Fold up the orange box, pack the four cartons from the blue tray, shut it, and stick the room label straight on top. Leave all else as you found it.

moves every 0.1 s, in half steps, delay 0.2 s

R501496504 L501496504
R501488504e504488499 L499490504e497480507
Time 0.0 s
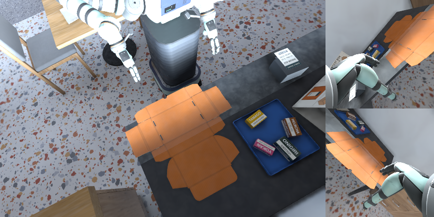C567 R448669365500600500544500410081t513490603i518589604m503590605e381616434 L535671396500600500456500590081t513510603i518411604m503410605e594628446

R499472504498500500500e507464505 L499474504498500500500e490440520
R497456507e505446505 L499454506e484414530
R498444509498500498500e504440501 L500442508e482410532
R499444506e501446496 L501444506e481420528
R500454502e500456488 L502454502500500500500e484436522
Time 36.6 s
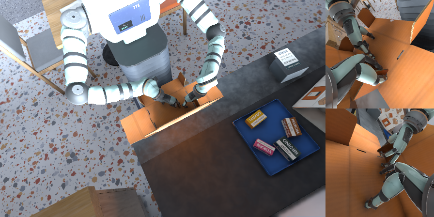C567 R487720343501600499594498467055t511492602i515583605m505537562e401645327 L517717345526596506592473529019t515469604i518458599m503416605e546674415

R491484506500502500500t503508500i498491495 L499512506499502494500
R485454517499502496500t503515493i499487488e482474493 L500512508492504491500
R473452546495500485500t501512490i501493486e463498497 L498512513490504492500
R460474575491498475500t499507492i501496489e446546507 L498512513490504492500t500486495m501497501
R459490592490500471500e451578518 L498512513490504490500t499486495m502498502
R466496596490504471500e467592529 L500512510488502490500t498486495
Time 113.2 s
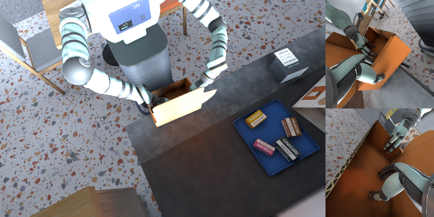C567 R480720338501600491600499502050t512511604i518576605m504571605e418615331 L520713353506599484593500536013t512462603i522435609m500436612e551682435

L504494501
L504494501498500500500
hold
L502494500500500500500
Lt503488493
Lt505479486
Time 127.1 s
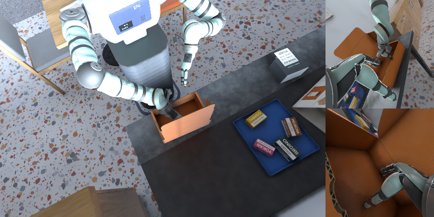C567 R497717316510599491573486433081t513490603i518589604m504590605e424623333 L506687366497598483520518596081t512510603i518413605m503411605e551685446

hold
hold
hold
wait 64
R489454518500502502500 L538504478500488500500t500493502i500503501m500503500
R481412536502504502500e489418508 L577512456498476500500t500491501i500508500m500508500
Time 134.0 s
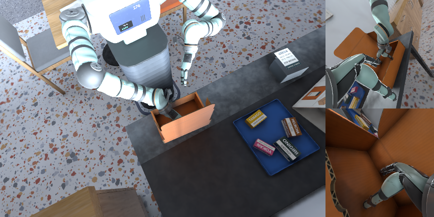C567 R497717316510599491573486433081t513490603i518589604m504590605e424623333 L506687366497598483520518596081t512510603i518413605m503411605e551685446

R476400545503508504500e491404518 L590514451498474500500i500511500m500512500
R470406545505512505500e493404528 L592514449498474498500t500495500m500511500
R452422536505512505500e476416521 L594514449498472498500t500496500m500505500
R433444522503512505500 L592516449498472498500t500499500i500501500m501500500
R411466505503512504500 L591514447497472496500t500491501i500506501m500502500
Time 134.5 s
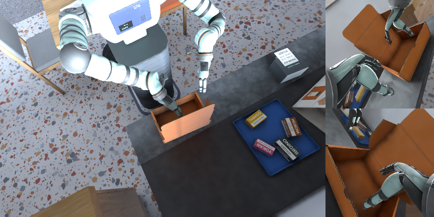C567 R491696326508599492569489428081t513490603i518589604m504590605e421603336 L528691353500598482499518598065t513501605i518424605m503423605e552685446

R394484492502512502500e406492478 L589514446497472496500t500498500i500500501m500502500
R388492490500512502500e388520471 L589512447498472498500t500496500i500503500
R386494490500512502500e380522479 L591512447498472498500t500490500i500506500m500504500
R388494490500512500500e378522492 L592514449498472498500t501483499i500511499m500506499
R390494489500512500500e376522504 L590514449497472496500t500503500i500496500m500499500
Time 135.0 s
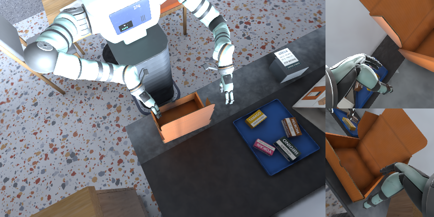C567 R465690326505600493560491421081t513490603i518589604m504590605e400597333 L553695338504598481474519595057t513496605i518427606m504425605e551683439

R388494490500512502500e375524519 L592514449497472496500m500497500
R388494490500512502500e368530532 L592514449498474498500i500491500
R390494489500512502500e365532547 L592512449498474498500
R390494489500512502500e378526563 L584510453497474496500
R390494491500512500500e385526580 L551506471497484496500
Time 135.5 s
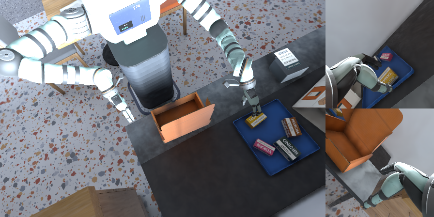C567 R435689323505600492551491414081t513490603i518589604m504590605e364603337 L579700324509598482452520585059t513496605i518425606m504425605e550677425

R392492491500512500500e398522590
R391492493500512502500e410518600
R391492497500512502500e423520607
R394494503500512502500e435524613 L500500502500498500500
R395492507500510500500
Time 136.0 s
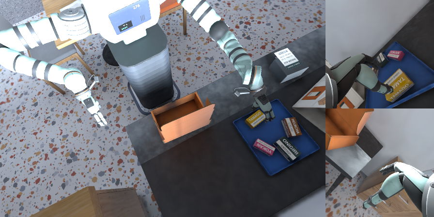C567 R405688320504600492541491409081t513490603i518589604m504590605e332610361 L588702318512598482444522580060t513497605i518424606m504424605e549670416

R395494515500510500500 L500498502
R394494521498510502500
R395494527500510502500e495474597
R398492531500510502500e508454582
R396492531500510502500e522436561
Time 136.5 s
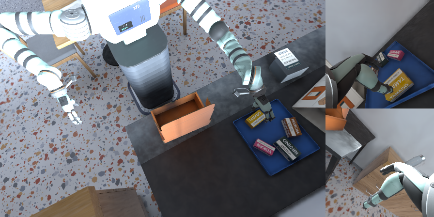C567 R375687324503600491532491406081t513490603i518589604m504590605e319613395 L588702318512598482443521580060t513497605i518424606m504424605e549670415

R403494527500508500500e534418528
R442496518e527440503
R483498507e509480494
R498498502
hold
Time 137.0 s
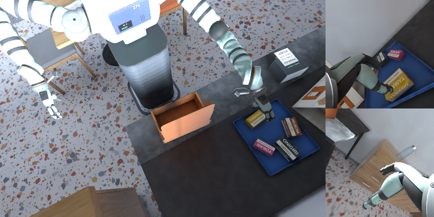C567 R353686330502600491526491404081t513490603i518589604m504590605e325597409 L589702318512598482443521580060t513497605i518424606m504424605e549670415

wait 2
L501496504
L501494506
L501494506
hold
L501498504
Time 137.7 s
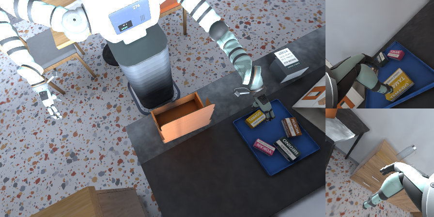C567 R353686330502600492526491404081t513490603i518589604m504590605e325596408 L589702319512598482443521580060t513497605i518424606m504424605e549670416

hold
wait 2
L498526502
L499554504
L500552502
L504538497
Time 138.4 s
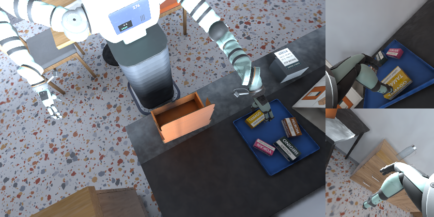C567 R353686330502600492526491404081t513490603i518589604m504590605e325596408 L588706319512598482443521580060t513497605i518424606m504424605e548671416

L507522493
L510508488
L507510493
L502516500
L501512504
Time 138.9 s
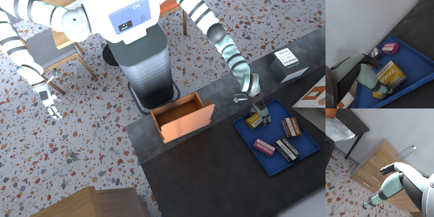C567 R353686330502600492526491404081t513490603i518589604m504590605e325596408 L590714317512598482443521580060t513497605i518424606m504424605e546671412

hold
hold
L498498502
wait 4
Li500501500m500502500
Lt500494500i500507500m500505500
Lt500490500i500510500
Li500504500m500505500
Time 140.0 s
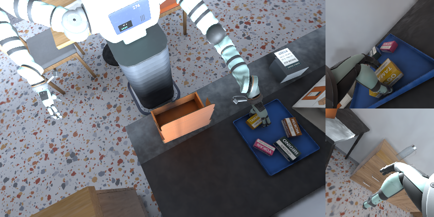C567 R353686330502600492526491404081t513490603i518589604m504590605e325596408 L590717317512598482443521580060t513497605i518424606m504424605e545670411

Lt500498500i500504500m500505500
Lt500504500i500499500m500505500
Lt501493499i500506499m500502499
Lt501478497i499513498m500505499
L501492504t502466492i499520496m500508498
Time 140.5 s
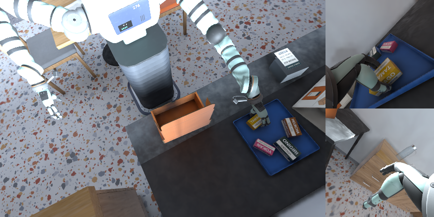C567 R353686330502600492526491404081t513490603i518589604m504590605e325596408 L590717317512598482443521580049t513493605i518431606m504431605e545670411

L501468504t502469493
L498438502t503468492i500522496m500512498
L485424509t503470493i500521496
L469424518500502500500t502473494i500519497m500510499
L445442531500504500500t502477496i499515498m500508499
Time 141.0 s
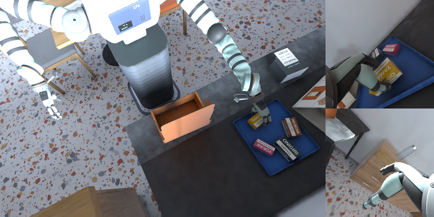C567 R353686330502600492526491404081t513490603i518589604m504590605e325596408 L590711317512598482443521580045t512490605i517432605m503432605e546670413

L425462543500506500500t501482497i499512498m500506499
L414472548500506500500t501485498i499510499m500505499
L410474549500506502500t500488498i500509499m500504499
L410476549500508502500e491534535
L410476549502508502500t501483498i500511499m500505499
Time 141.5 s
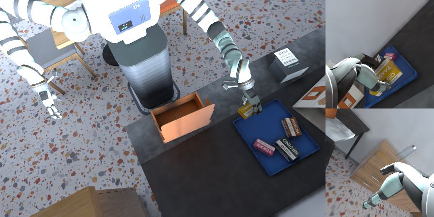C567 R353686330502600492526491404081t513490603i518589604m504590605e325596408 L574697325512597481446523581046t513491605i517433605m503432605e547679424

L410476549502506502500t501477497i500514498m500507499
L410474549500506502500t502475495i500515497m500508498
L410474549502506502500
L410476549502506500500t502477496
L409476547500508500500i499514498
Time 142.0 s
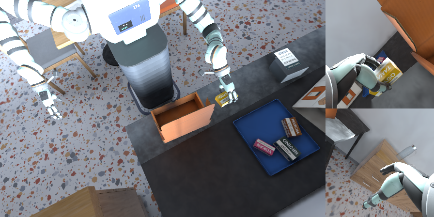C567 R353686330502600492526491404081t513490603i518589604m504590605e326596408 L550691339511597480451523584046t512491605i518433605m503432605e543688432

L411476544500508502500t501479497i499513498m500507499
L416486529502506502500t501480497i499512498m500506499e458518484
L422498505502506502500t501481497e463510477
L433512471502508502500i500511498m501505499
L447524441500510502500t501482498i500511499
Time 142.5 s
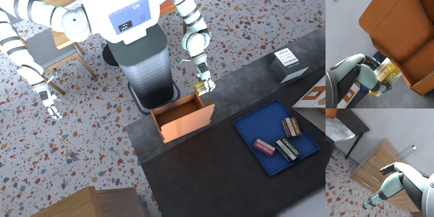C567 R353686330502600492526491404081t513490603i518589604m504590605e326596408 L525685350510597480457523587046t512491604i517433605m503433605e532696432

L466528423500508500500
L483528414t501480497i500512498m500506499
L496524407t501479497i500513498m500507499
L506518409t501477496i500514498e510458447
L509510443t502477496
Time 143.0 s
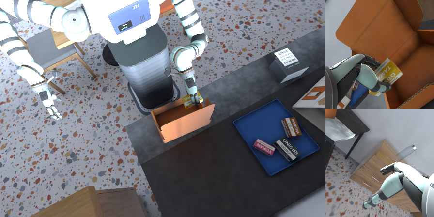C567 R353686330502600492526491404081t513490603i518589604m504590605e326596408 L513692333509598481462521590046t512491605i518433605m504432605e528692421

L507500482
Lt502479497i499513498
L501496504498502500500
hold
hold
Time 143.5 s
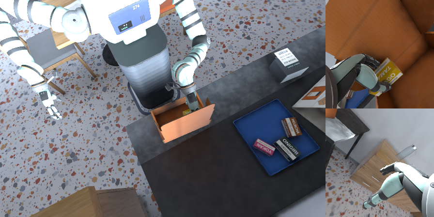C567 R353686330502600492526491404081t513490603i518589604m504590605e326596408 L514695320509598480462522590046t512491605i518433605m504432605e529686413

hold
L502496502t502480497i499512498
L502496502
L502496502
hold
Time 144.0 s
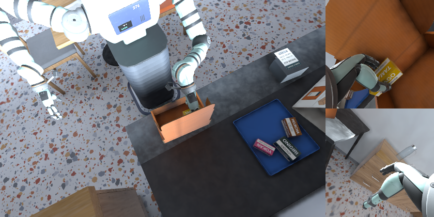C567 R353686330502600492526491404081t513490603i518589604m504590605e326596408 L514695320509598480463522590046t512491605i518433605m504432605e529686413

hold
hold
L500496502
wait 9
L504534497500504502500
L507570493502506502500
L507578495500504500500
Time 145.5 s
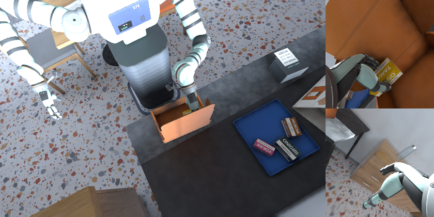C567 R353686330502600492526491404081t513490603i518589604m504590605e326596408 L514696320508598480463522590046t513491605i517433605m504432605e529686413

L504574499
L503560504
L501542504
L501522504
hold
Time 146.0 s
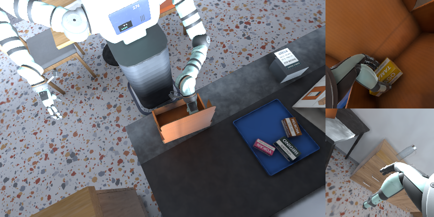C567 R353686330502600492526491404081t513490603i518589604m504590605e326596408 L515716318507598480465521591046t513491605i517433605m504433605e529689418

hold
L502500502t501478496i500514498
hold
hold
hold
hold
hold
Lt500479497
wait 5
Lt500480497i500513498
hold
hold
hold
hold
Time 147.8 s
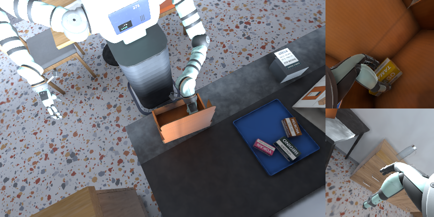C567 R353686330502600492526491404081t513490603i518589604m504590605e326596408 L515718318507598480465521591046t513491604i518433605m504432605e529690418

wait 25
Lt501479497m500507498
L500496502
hold
hold
hold
hold
Lt501488499i500507499m500504499
Lt500499500i500501500m500501500
Lt500501500i500499500m500499500
Lt500501500i500498500m500498500
R515498491 L500486502t500501500
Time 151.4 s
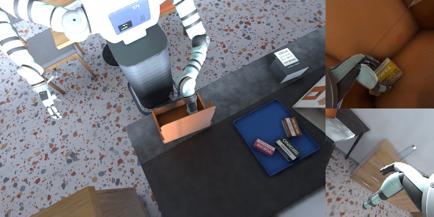C567 R353686330502600492526491404081t513490603i518589604m504590605e326596408 L515717318507598480465521591047t513492604i518432605m504432605e529690418

R545500469500496500500 L500458502
R570500451500492500500 L500430502
R577500448500492500500 L501410504
R578500454498490500500 L498408523t500499500e504488487
R583502465498488500500 L493426555500498500500e502506510
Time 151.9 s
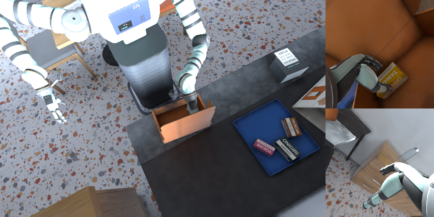C567 R362686323503600492529492405081t513490603i518589604m504590605e323601400 L515709319507598480465521591051t513494604i518430605m504430605e529689417

R587502477498488500500 L493450579t500498500e498524533
R591502486498486500500 L502470591500498500500e499530547
R594502491500486500500 L520484590e514526558
R595504495500484500500 L547496580502504500500
R595506497500484500500 L571506571502510500500
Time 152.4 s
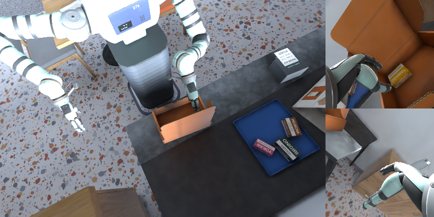C567 R385688314503600492540492409081t513490603i518589604m504590605e324608378 L514692333507598479464522591049t513492604i518430605m504430605e530692422

R595504497498484498500 L586510564502512500500
R577502499498486498500 L593512555502512500500
R537500501 L595510538500510500500
L597508515500510500500
L598506489500510500500
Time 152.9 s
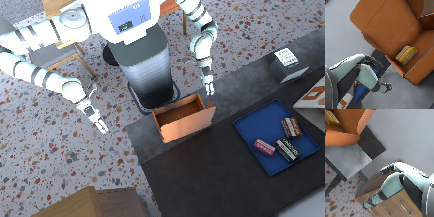C567 R410690312504600492552492415081t513490603i518589604m504590605e334612357 L533694351506598479472522594049t513492604i518430605m504430605e543692445

L582504480500506500500
L542502487
hold
hold
hold
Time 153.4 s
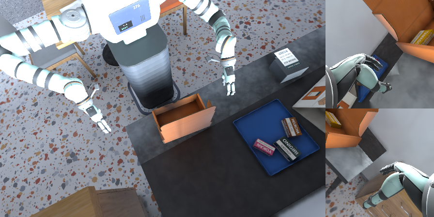C567 R411690312504600492553491415081t513490603i518589604m504590605e335612356 L555696350504598479479521595049t513492604i518430605m504430605e552685450

hold
hold
R498496502 L496500501
hold
hold
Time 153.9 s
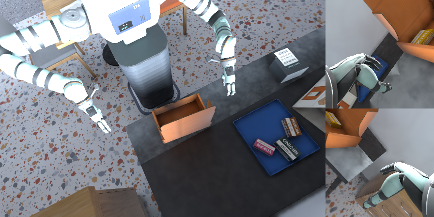C567 R411690312504600492553491415081t513490603i518589604m504590605e335612356 L555696350505598479479521595049t513492604i518430605m504430605e552685450

hold
hold
B501506493
B502515482
B503526469
B505536457
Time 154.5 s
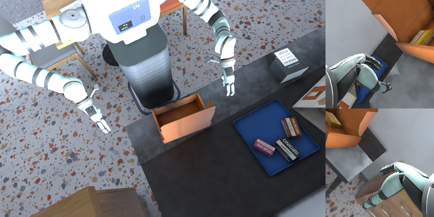C567 R410690312504600492552491415081t513490603i518589604m504590605e335612357 L554696349505598479479521595049t513492604i518430605m504430605e553685450

B507544447
B509552439
B510557432
B511560427
B511562425
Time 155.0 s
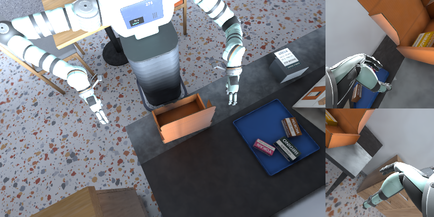C567 R408690325503600492537491407081t513490603i518589604m504590605e342612382 L556696336501598478496522598049t513492604i518430605m504430605e572685435

B511562426
B510559429
B509554435
B508549442
B507542451
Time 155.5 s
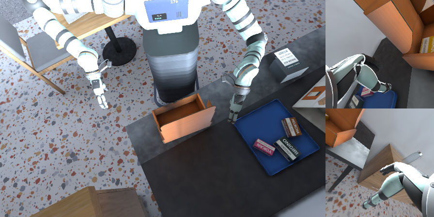C567 R409690345500600491509491401081t513490603i518589604m504590605e361612418 L555696315494598479523522595049t513492604i518430605m504430605e597685405

B505532461
B503522473
B501511487
hold
hold
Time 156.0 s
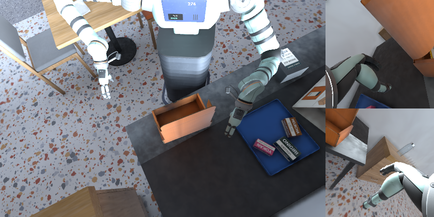C567 R413690356498600491492491401081t513490603i518589604m504590605e377612437 L551697302491598481539521589049t513492604i518430605m504430605e608685384

hold
hold
hold
hold
hold
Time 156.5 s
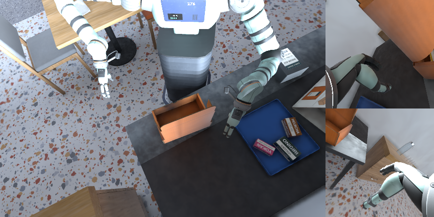C567 R412690357499600491492491401081t513490603i518589604m504590605e378612438 L550696302491598480540521589049t513492604i518430605m504430605e608685383

hold
hold
hold
L542502486500504500500t500503500i500496500m500496500
L584508471500510500500
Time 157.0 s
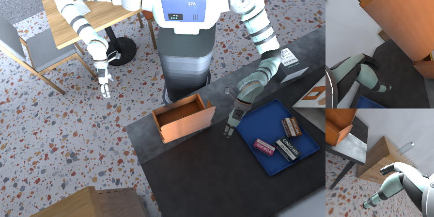C567 R412690357499600491492491401081t513490603i518589604m504590605e378612438 L550696302491598480540521589049t513492604i518430605m504430605e608685383

L597508466498512500500
L597508464498512500500
L597508464498510500500e520478500
L597508464498510500500e513482495
L595508467500512500500e507480486
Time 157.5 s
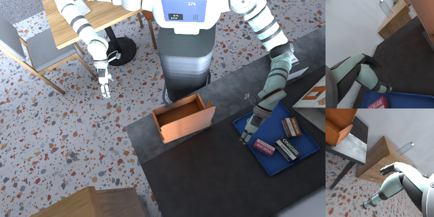C567 R413690357499600491492491401081t513490603i518589604m504590605e378612438 L569699294489598481547522585055t513494604i518427605m504426605e617679386

L587506468500510498500
L553502481498506498500
L518498496
hold
hold
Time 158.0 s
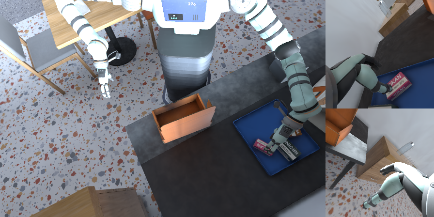C567 R413690357499600491492491401081t513490603i518589604m504590605e378612438 L592701285487597481555523580055t513494604i518427605m504426605e619674383

hold
hold
hold
hold
L498534500
L498568498
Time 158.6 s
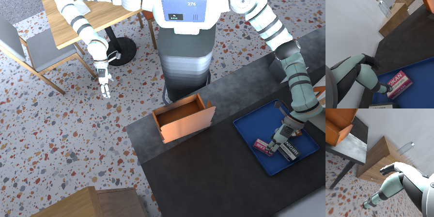C567 R413690357499600491492491401081t513490603i518589604m504590605e378612438 L592701285488597481555523580055t513494604i518427605m504426605e619674383

L500570500
L500554502500500500500
L500530502
hold
hold
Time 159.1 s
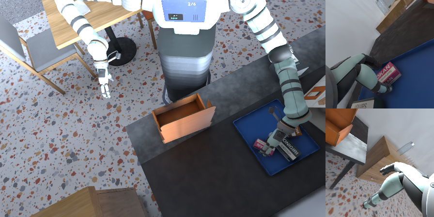C567 R413690357499600491492491401081t513490603i518589604m504590605e378612438 L592717285487597481555523580055t513494604i518427605m504426605e615679383

hold
hold
hold
L500494500
hold
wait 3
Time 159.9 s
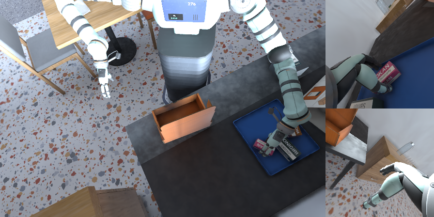C567 R413690357499600491492491401081t513490603i518589604m504590605e378612438 L592717285487597481555523580055t513494604i518427605m504426605e614680383

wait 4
Lt500497500i500503500m500502500
Lt500492500i500509500m500508500
Lt500488500i500513500m500512500
Lt500498500i500502500m500503500
Lt501489499i499506500m500503500
Lt502478495i499513497m500504498
L500492502t503468490i499520495m500510497
L500464502t502472491i499520495
